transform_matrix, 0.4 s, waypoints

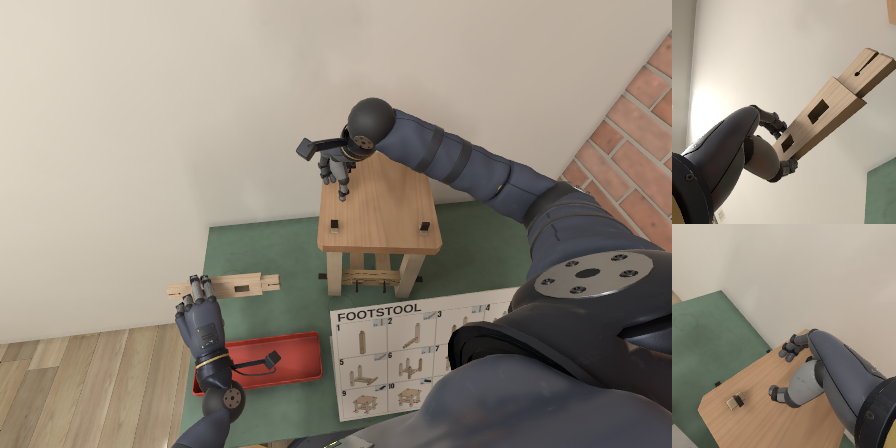R 523 -292 350, -9 3 -100, 99 -11 -10, 47, tips 15 16 124, 23 78 125, 7 78 125, -10 40 66, -21 39 59. L 518 43 221, 93 1 -36, -36 21 -91, 36, tips 14 -21 124, 23 -72 125, 6 -72 125, -10 -43 56, -22 -42 51. Base. Head -32 52. Camera 115 -39 835, 52 -32 -79, -53 -85 0
right matrix: 0.113 0.989 -0.093 0.523 0.993 -0.110 0.030 -0.292 0.019 -0.096 -0.995 0.350; gripper: 0.047; thumb: 0.015 0.016 0.124; index: 0.023 0.078 0.125; middle: 0.007 0.078 0.125; ring: -0.010 0.040 0.066; little: -0.021 0.039 0.059
left matrix: -0.067 -0.359 0.931 0.518 -0.977 0.213 0.012 0.043 -0.203 -0.909 -0.365 0.221; gripper: 0.036; thumb: 0.014 -0.021 0.124; index: 0.023 -0.072 0.125; middle: 0.006 -0.072 0.125; ring: -0.010 -0.043 0.056; little: -0.022 -0.042 0.051
base: 0.000 0.000 0.000
head: -0.555 0.907

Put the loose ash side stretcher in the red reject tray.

right matrix: 0.226 0.959 -0.171 0.548 0.974 -0.218 0.066 -0.211 0.026 -0.182 -0.983 0.337; gripper: 0.048; thumb: 0.015 0.016 0.125; ring: -0.010 0.041 0.066; little: -0.021 0.039 0.058
left matrix: -0.070 -0.358 0.931 0.518 -0.977 0.213 0.008 0.043 -0.201 -0.909 -0.364 0.222; gripper: 0.021; thumb: 0.019 -0.056 0.112; index: 0.022 -0.055 0.121; middle: 0.005 -0.056 0.120; ring: -0.010 -0.042 0.056; little: -0.021 -0.041 0.052
base: 0.000 0.000 0.001
